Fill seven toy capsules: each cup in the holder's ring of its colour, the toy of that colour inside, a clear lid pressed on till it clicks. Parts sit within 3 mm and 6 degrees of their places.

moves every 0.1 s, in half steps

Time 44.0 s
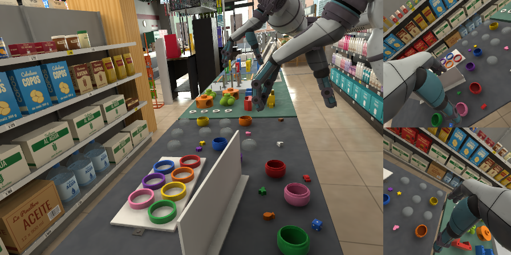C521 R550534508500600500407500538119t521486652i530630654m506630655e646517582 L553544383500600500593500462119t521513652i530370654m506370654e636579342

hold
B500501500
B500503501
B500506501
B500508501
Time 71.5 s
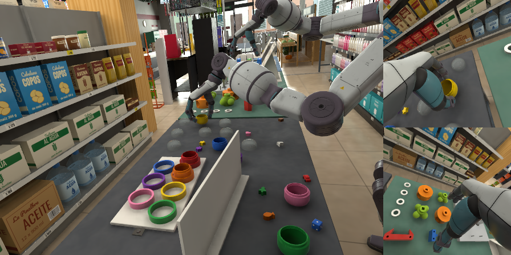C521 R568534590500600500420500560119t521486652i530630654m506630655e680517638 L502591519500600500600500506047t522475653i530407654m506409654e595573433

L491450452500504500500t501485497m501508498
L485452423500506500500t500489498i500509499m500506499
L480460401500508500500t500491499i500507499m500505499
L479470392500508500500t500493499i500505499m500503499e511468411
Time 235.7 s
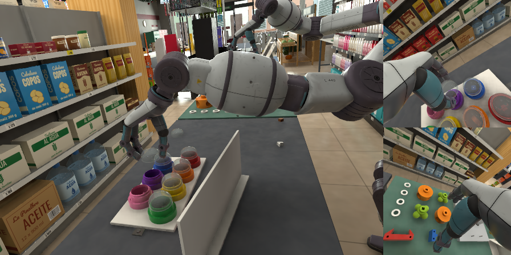C521 R568534590500600500420500560119t521486652i530630654m506630655e680517638 L461578407501600500596499472051t522479653i530407655m506408654e595546394

L496534477
L497526490
L499512498
hold
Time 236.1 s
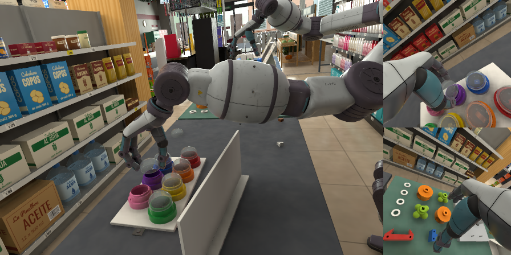C521 R568534590500600500420500560119t521486652i530630654m506630655e680517638 L460584404501600500596499472051t522479653i530407655m506408654e595547394

L500500500
Lt500498500
hold
L502506499
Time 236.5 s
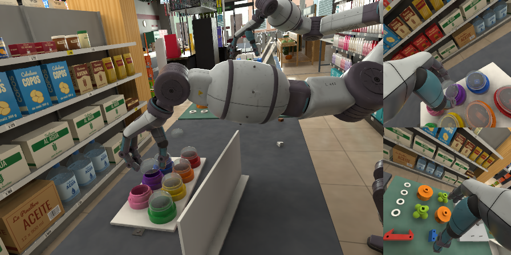C521 R568534590500600500420500560119t521486652i530630654m506630655e680517638 L460584404501600500596499472051t522479654i530407655m506408654e596547394

L503516498500502500500
L503524498
L501524497
L499516498
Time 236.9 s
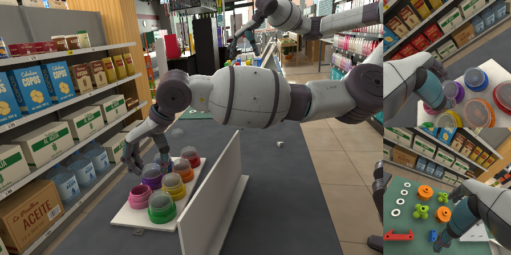C521 R568534590500600500420500560119t521486652i530630654m506630655e680517638 L461588404501600500596499472051t522479654i530407655m506408654e596548394

hold
hold
hold
hold
L500504500t501491499i499505499m500502500
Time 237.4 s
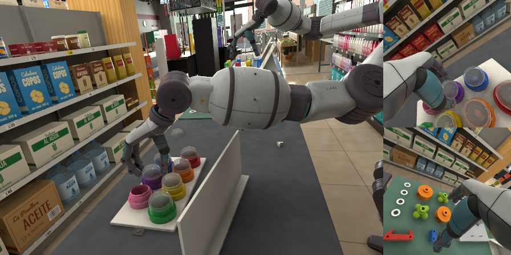C521 R568534590500600500420500560119t521486652i530630654m506630655e680517638 L461588404501600500596499472051t522479654i530407655m506408654e596549395

L501510502t501481497i499512498m500505499
L501514502t502471493i499518496m500509498
L500518500t503470493i500519496
L500520500t503470493i500521496m500510498
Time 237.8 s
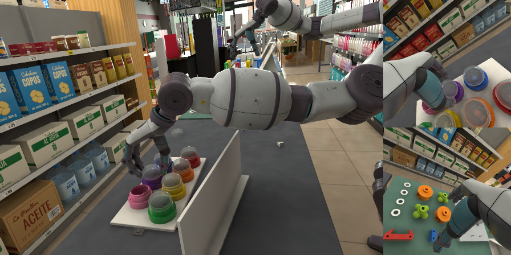C521 R569534590500600500420500560119t521486652i530630654m506630655e680517638 L461589404500600500596500472047t522476653i530408655m506409654e597549395

L500516500
L498502501
L498488501
L500486500
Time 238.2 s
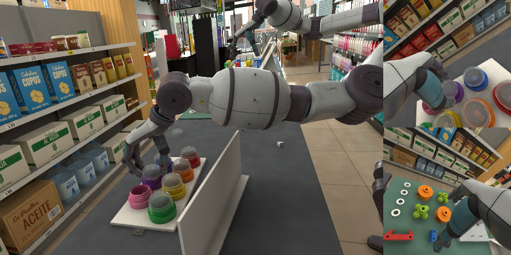C521 R568534590500600500420500560119t521486652i530630654m506630655e680517638 L461588404501600500596499472047t522476653i530408655m505410654e596549395

hold
hold
hold
hold
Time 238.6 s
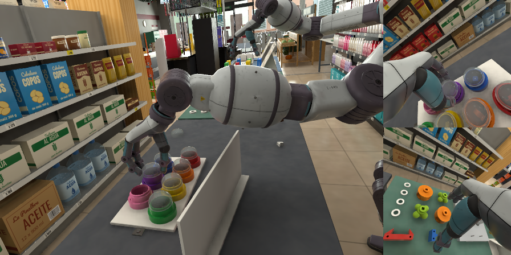C521 R569534590500600500420500560119t521486652i530630654m506630655e680517638 L461587404500600500596499472047t522476653i530408655m505410654e596549394

hold
L500504500t501485497i499511498m500505498
L500508500t500501500i500501500m500501500
Li500499500m500499500
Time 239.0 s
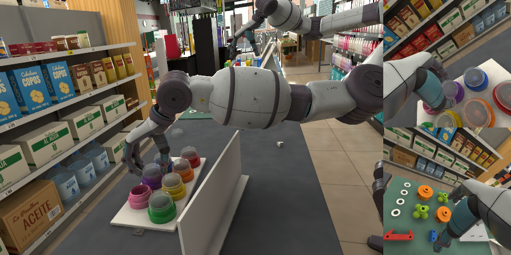C521 R568534590500600500420500560119t521486652i530630654m506630655e680517638 L461588404500600500596499472049t522478653i530408655m505410654e596549394

hold
L500500500t500499500i500499500m500499500
L500496500t500501500i500499500m500499500
L500486500t500504500i500495500m500494500
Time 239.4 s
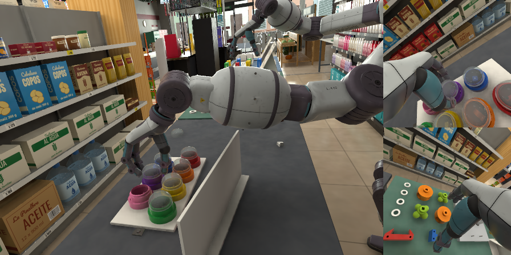C521 R568534590500600500420500560119t521486652i530630654m506630655e680517638 L461588404501600500596499472052t522479653i530406655m505408655e596549394

L501476497t500508500i500491500m500490500
L502462492t500508500m500490500
L507454480t500505500m501494500
L514452453t500501500m501498500
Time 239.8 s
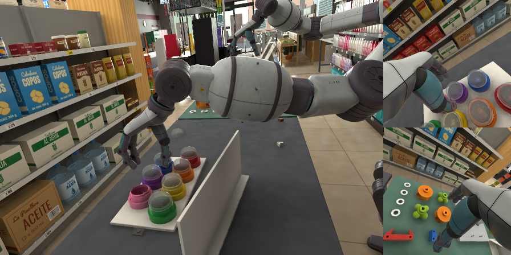C521 R568534590500600500420500560119t521486652i530630654m506630655e680517638 L462580401500600500596500472069t522487653i530397655m506398655e596546393

L522458422i500500499
L528470401
L530486392
L529504398
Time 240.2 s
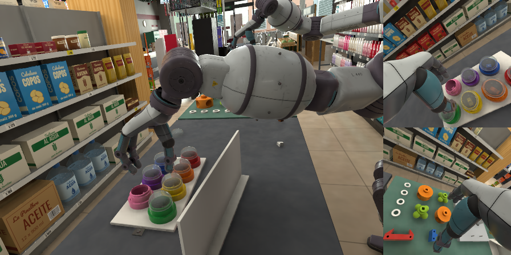C521 R568534590500600500420500560119t521486652i530630654m506630655e680517638 L467575381500600500596500472068t522486653i530398654m506398655e600541384

L525518412
L517534442
L510544466500498500500
L505546488
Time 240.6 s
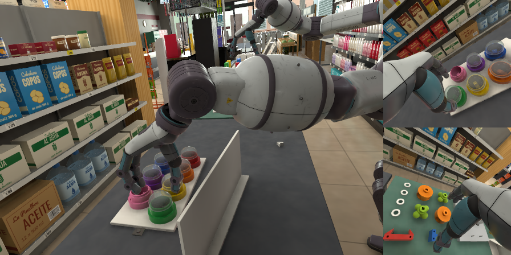C521 R568534590500600500420500560119t521486652i530630654m506630655e680517638 L471582370500600501596500472068t522486653i530398654m506398655e603542381

L501540497
L498530501
L500524500
L500514500
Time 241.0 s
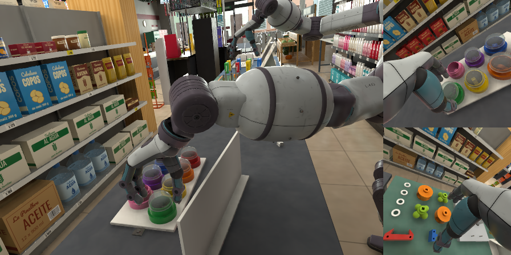C521 R568534590500600500420500560119t521486652i530630654m506630655e680517638 L471588370500600500596500472068t522486653i530398654m506398655e604544382

L500508500
hold
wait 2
L500500500500502500500t500498500i500502500m500502500
Lt500495500i500506500m500505500
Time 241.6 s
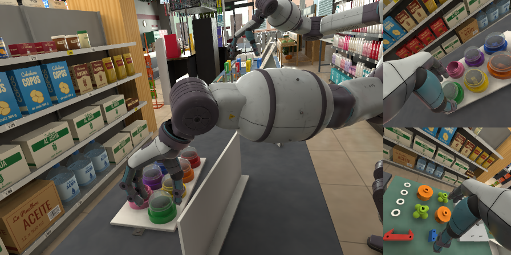C521 R568534590500600500420500560119t521486652i530630654m506630655e680517638 L470588370500600500596500472068t522486653i530398654m506398655e604545382

Lt500491500i500509500m500509500
L500502500t500489500i500510500m500510500
L501508502t500489500i500511500m500511500
L501514502t500502500i500502501m499500500
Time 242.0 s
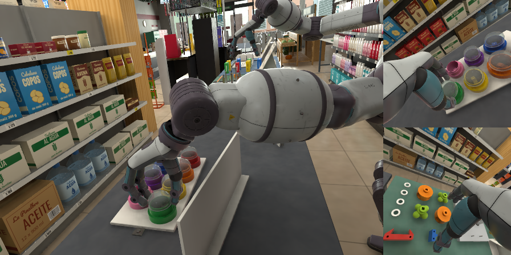C521 R568534590500600500420500560119t521486652i530630654m506630655e680517638 L471589370500600500596500472049t522478654i530408654m506408655e604545382

L500518500t500492498i500504499m500501499
L500524500499500498500t502480496i499510498m500504498
L500516500t502471493i499516496m501508497
L500508500t502473494
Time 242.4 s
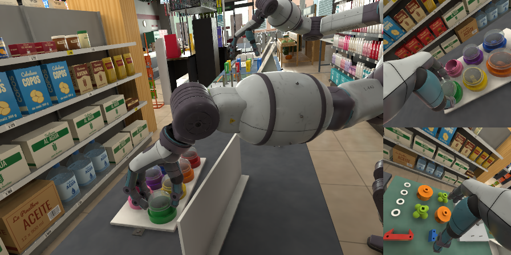C521 R569534590500600500420500560119t521486652i530630654m506630655e680517638 L471591370500600500596500472047t522476653i530409654m506408654e604545382

L499494498t502471494i500518496m500511498
L499478498t502472494
L497478499
L500486500
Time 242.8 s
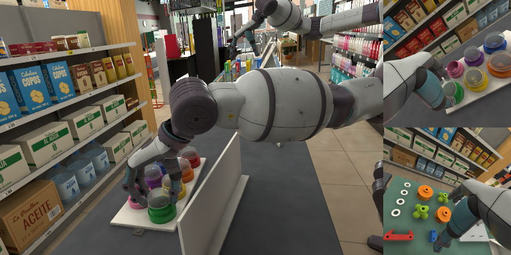C521 R568534590500600500420500560119t521486652i530630654m506630655e680517638 L470588370501600500596499472046t522476653i531409654m505409654e604544382

hold
hold
hold
L500508500
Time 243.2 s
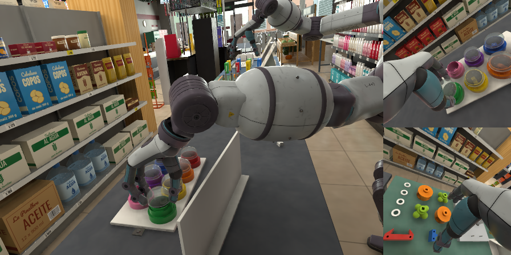C521 R568534590500600500420500560119t521486652i530630654m506630655e680517638 L471588370501600500596499472046t522476653i531409654m505409654e604544382

L500516500
L500518500
L500514500
L500508500
